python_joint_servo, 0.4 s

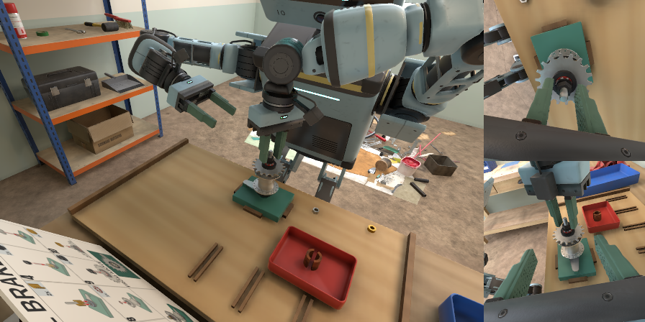R joints 130 69 -94 123 -27 43 -63, 415 -126 219, -2 94 -34, 100 3 1, 74. L joints 163 12 -115 106 -51 69 138, 414 13 164, 0 0 -100, 88 -48 0, 28. Torso joints 360. Base. Camera 874 200 495, -70 -40 -59, -53 84 6
right.servo_j([2.274, 1.210, -1.642, 2.155, -0.472, 0.743, -1.108])
right.gripper.move(0.074)
left.servo_j([2.843, 0.205, -2.010, 1.844, -0.889, 1.204, 2.413])
left.gripper.move(0.028)
torso.move(0.360)
base.move(0.000, 0.000, 0.000)

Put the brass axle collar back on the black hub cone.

left.servo_j([2.846, 0.205, -2.013, 1.841, -0.881, 1.203, 2.445])
left.gripper.move(0.000)
